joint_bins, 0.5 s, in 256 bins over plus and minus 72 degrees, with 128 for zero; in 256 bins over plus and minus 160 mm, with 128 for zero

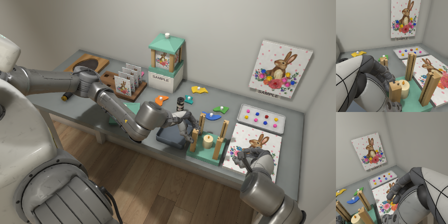R joints 6 39 19 112 -117 70 -139, 571 -328 209, 26 70 -67, 94 -34 0, 30, tips 15 27 134, 25 74 135, 6 74 135, -11 74 131. L joints 54 23 -78 109 7 -80 130, 595 -119 113, 20 -54 -82, -95 -32 -1, 30, tips 15 -27 135, 26 -73 135, 7 -74 135, -11 -44 65. Torso joints 798. Base. Camera 38 -484 892, 52 48 -71, 69 -72 3

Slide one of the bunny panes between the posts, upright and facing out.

128 128 128 128 128 128 128 74 128 128 128 128 128 128 128 128 128 128 128 128 129 128 130 130 130 126 127 71 128 126 128 128 129 128 128 129 128 128 128 131 128 128 128 128
